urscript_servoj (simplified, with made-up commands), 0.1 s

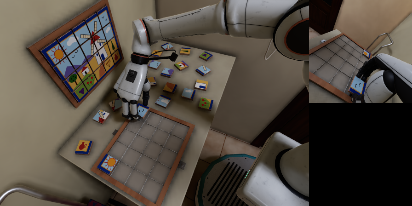R joints -7 34 78 11 91 -137, 628 201 895, 0 0 -100, -25 97 0, 50, tips 21 32 176, 33 102 178, 9 103 178, -14 60 79, -31 59 72. Torso joints 421. Base. Camera 291 413 1437, 46 -39 -79, -72 -69 -8
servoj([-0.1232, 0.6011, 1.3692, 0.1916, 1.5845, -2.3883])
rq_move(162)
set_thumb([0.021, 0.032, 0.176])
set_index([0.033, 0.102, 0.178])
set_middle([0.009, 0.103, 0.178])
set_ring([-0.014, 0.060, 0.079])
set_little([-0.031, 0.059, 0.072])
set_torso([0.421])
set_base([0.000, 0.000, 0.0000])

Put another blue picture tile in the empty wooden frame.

servoj([-0.1312, 0.6043, 1.3658, 0.1767, 1.5776, -2.3761])
rq_move(190)
set_thumb([0.022, 0.049, 0.173])
set_index([0.033, 0.094, 0.176])
set_middle([0.008, 0.094, 0.175])
set_ring([-0.014, 0.061, 0.079])
set_little([-0.030, 0.059, 0.072])
set_base([0.000, 0.000, -0.0001])
